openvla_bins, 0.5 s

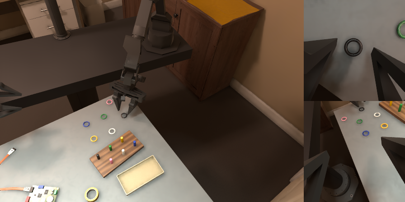R -452 3 728, 80 11 59, 36 70 -61, 66. L -115 38 899, -20 84 51, -88 -38 27, 44. Camera 761, 3 -63 -77

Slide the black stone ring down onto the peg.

128 128 128 128 128 128 255 127 136 138 128 128 128 170
